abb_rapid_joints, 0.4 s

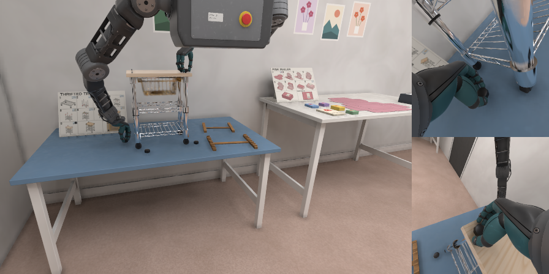R joints 75 28 -81 97 108 -73 -59, 427 17 442, 1 -1 -100, -54 84 -1, 37, tips 15 21 125, 23 73 126, 6 73 126, -10 40 66. L joints 27 43 -64 53 111 -18 -62, 510 369 39, 1 -1 -100, -87 50 -1, 23, tips 15 -27 124, 24 -65 125, 6 -65 125, -10 -40 62. Torso joints 446. Base. Camera -856 325 529, 89 -30 -34, -31 -95 2
T_ROB_R: MoveAbsJ [75.2,27.9,-81.4,96.6,107.8,-72.7,-59.4], vmax, fine, tool0;
T_ROB_R: g_MoveTo 37.4;
T_ROB_R: Set_thumb [15.3,20.6,124.5];
T_ROB_R: Set_index [23.3,72.9,125.5];
T_ROB_R: Set_middle [6.2,73.2,125.6];
T_ROB_R: Set_ring [-10.1,40.1,66.0];
T_ROB_L: MoveAbsJ [27.4,42.7,-64.0,52.7,111.4,-18.0,-61.7], vmax, fine, tool0;
T_ROB_L: g_MoveTo 22.6;
T_ROB_L: Set_thumb [15.4,-27.1,124.0];
T_ROB_L: Set_index [23.9,-64.7,125.5];
T_ROB_L: Set_middle [6.1,-64.7,125.0];
T_ROB_L: Set_ring [-9.8,-40.2,61.8];
Set_torso [445.9];
Set_base [0.0,0.0,0.0];

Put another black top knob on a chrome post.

T_ROB_R: MoveAbsJ [80.2,10.9,-86.1,77.2,114.8,-102.6,-107.1], vmax, fine, tool0;
T_ROB_R: g_MoveTo 37.5;
T_ROB_R: Set_thumb [15.4,20.6,124.5];
T_ROB_R: Set_index [23.3,72.7,125.5];
T_ROB_R: Set_middle [6.2,73.0,125.6];
T_ROB_R: Set_ring [-10.0,40.0,65.3];
T_ROB_L: MoveAbsJ [41.4,59.5,-84.6,73.3,92.8,-11.6,-22.1], vmax, fine, tool0;
T_ROB_L: g_MoveTo 7.9;
T_ROB_L: Set_thumb [17.0,-43.2,119.6];
T_ROB_L: Set_index [22.6,-56.4,123.2];
T_ROB_L: Set_middle [5.5,-56.7,122.1];
T_ROB_L: Set_ring [-9.8,-40.2,58.2];
Set_base [0.0,-0.2,0.0];
